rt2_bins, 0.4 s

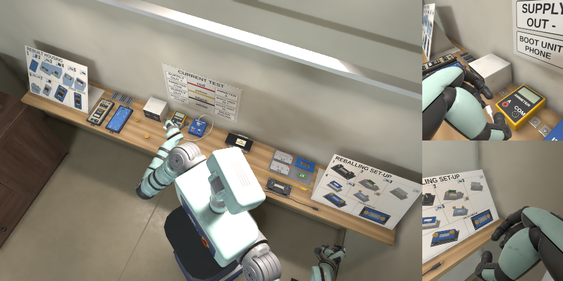R 349 -332 262, 39 57 -72, 86 -52 5, 10, tips 15 23 90, 15 56 92, 5 37 62. L 131 583 141, 55 21 -81, 34 -94 -1, 14, tips 14 -21 91, 14 -58 92, 6 -36 62. Base. Camera -202 -243 1592, 27 39 -88, 84 -55 1

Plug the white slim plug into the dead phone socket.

0 124 133 130 128 128 128 222 128 128 128 128 128 128 128 128 128 125 132 126 127 127 128 209 128 128 128 128 128 128 128 128 128 87 186 127
